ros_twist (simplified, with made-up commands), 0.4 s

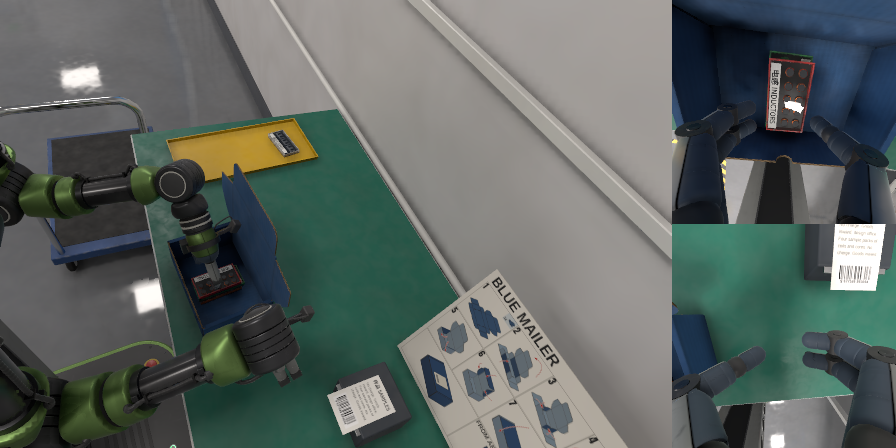R 411 -233 136, 25 -13 -96, 1 -99 13, 36, tips 0 -27 129, 12 26 131, -12 26 131. L 352 35 82, 6 0 -100, 6 -100 0, 60, tips 0 38 145, 12 -38 146, -12 -38 146. Base. Camera 251 -494 913, 40 50 -76, 88 -45 16

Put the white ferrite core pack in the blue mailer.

right_twist: {linear: {x: -0.001, y: 0.001, z: 0.000}, angular: {x: 0.00, y: 0.00, z: 0.00}}
right_gripper: {position: 0.036}
right_thumb: {thumb_x: 0.000, thumb_y: 0.000, thumb_z: 0.000}
right_index: {index_x: 0.000, index_y: 0.000, index_z: 0.000}
right_middle: {middle_x: 0.000, middle_y: 0.000, middle_z: 0.000}
left_twist: {linear: {x: -0.027, y: 0.250, z: 0.038}, angular: {x: 0.01, y: -0.03, z: 0.27}}
left_gripper: {position: 0.086}
left_thumb: {thumb_x: 0.000, thumb_y: 0.021, thumb_z: 0.000}
left_index: {index_x: 0.000, index_y: -0.016, index_z: 0.000}
left_middle: {middle_x: 0.000, middle_y: -0.017, middle_z: 0.000}
cmd_vel: {linear: {x: 0.000, y: 0.000}, angular: {z: 0.000}}
